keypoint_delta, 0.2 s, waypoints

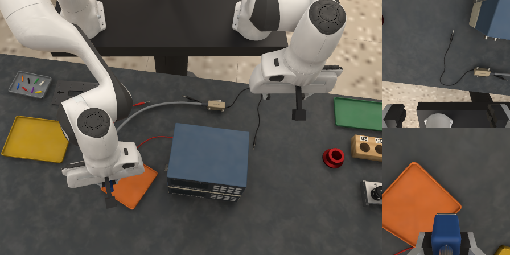R -205 928 281, -6 98 -17, -96 -10 -25, 20. L 264 742 459, 0 100 0, -100 0 -2, 80. Camera 1046, 3 90 44, 100 -3 0

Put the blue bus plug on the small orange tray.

R488527487486498499524502509 L500500500500500500500500500
